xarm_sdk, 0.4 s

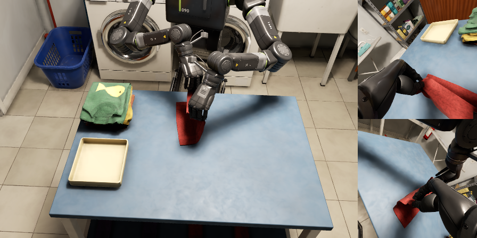R 433 105 129, 0 0 -100, 71 71 0, 0, tips 16 39 126, 21 55 127, 6 53 126, -13 47 121, -28 49 109. L 593 147 127, -2 -9 -100, -96 26 0, 0, tips 21 -38 124, 22 -54 127, 3 -45 124, -13 -47 121, -27 -49 109. Base. Camera 1453 332 1034, -66 -19 -73, -29 96 2
right.set_servo_cartesian([433.1, 104.5, 128.9, 180.0, 0.1, 134.9])
right.set_gripper_position(0)
right.move_thumb(15.7, 39.1, 125.5)
right.move_index(21.3, 55.2, 126.9)
right.move_middle(5.9, 52.7, 126.3)
right.move_ring(-12.6, 46.9, 121.5)
right.move_little(-27.9, 48.8, 109.2)
left.set_servo_cartesian([592.6, 147.1, 127.1, -180.0, -5.1, -105.3])
left.set_gripper_position(0)
left.move_thumb(21.4, -38.0, 124.4)
left.move_index(21.6, -54.1, 126.8)
left.move_middle(3.4, -44.8, 123.5)
left.move_ring(-12.7, -46.6, 121.2)
left.move_little(-27.2, -48.8, 109.0)
base.move(0.0, 0.0, 0.0)

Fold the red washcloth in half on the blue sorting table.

right.set_servo_cartesian([425.2, 129.6, 108.8, 180.1, 0.0, 135.0])
right.move_thumb(21.8, 88.1, 94.1)
right.move_index(18.4, 25.2, 111.5)
right.move_middle(4.7, 37.3, 118.2)
right.move_ring(-12.6, 47.8, 121.5)
right.move_little(-27.8, 49.1, 109.2)
left.set_servo_cartesian([586.9, 172.5, 107.6, -180.0, -5.1, -105.3])
left.move_thumb(22.6, -82.7, 96.6)
left.move_index(17.8, -23.6, 110.6)
left.move_middle(5.5, -36.3, 117.9)
left.move_ring(-12.6, -47.3, 121.6)
left.move_little(-27.5, -49.2, 109.0)
